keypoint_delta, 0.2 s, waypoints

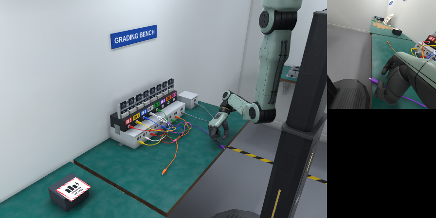R 339 826 1258, 16 93 -32, -87 -2 -49, 12, tips 23 35 129, 23 78 131, 8 53 90, -13 48 80. Base. Camera 860, 1 45 90, 100 -2 0

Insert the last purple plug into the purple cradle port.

R503519484501501504511501505t500500500i500500500m500500500r500500499 B500500500
